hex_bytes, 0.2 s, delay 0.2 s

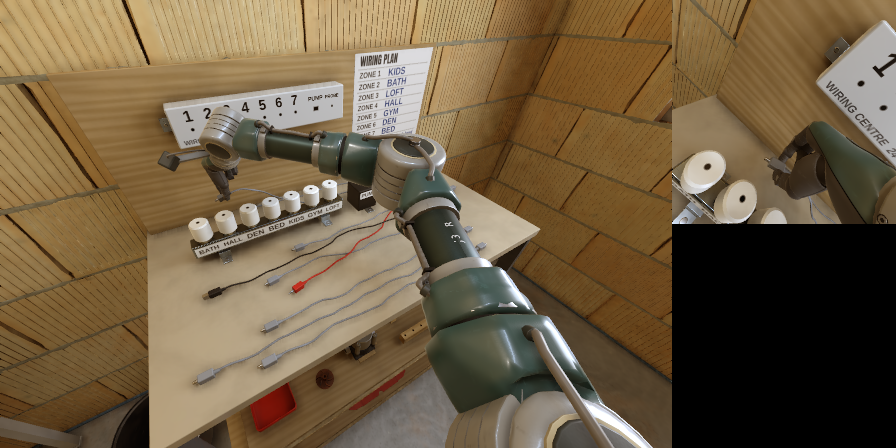R -282 362 536, -4 99 9, -64 -10 76, 2, tips 15 35 124, 15 61 125, 6 44 66, -10 41 59, -21 40 53. Base. Head -33 41. Camera 497, 0 66 76, 100 0 0

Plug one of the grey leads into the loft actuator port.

76D78970B6E97096F8FFA800800800800800800800800800800800800800800800800800800800800
